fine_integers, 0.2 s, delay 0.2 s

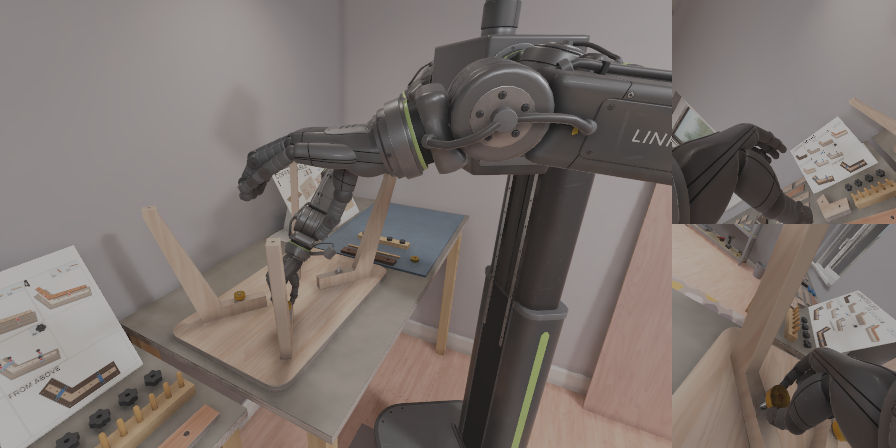R 472 5 95, 0 0 -100, 80 60 0, 13, tips 13 22 104, 13 57 105, 6 38 53, -8 35 47, -18 35 43. L 418 383 478, 50 -15 -85, -81 26 -52, 67, tips 12 1 105, 17 -79 106, 3 -79 105, -11 -79 102, -23 -80 90. Base. Camera 394 726 605, -6 -92 -39, -100 7 -1
47241,478,9505,-14007,-28070,4,1303,1275,2183,10434,1277,5733,10474,571,3761,5280,-798,3510,4713,-1818,3488,4278,41805,38336,47830,-16232,22174,-6200,6675,1231,58,10457,1746,-7867,10583,303,-7887,10508,-1080,-7884,10235,-2301,-8010,8976,0,0,0

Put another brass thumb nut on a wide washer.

46987,569,8939,-14005,-28073,7,0,1371,3352,10141,1379,4701,10208,572,3762,5272,-804,3523,4694,-1769,3412,4333,41802,38338,47835,-16228,22170,-6190,6685,1246,95,10456,1741,-7915,10576,299,-7890,10503,-1076,-7878,10228,-2312,-7974,8988,-7,-2,-1
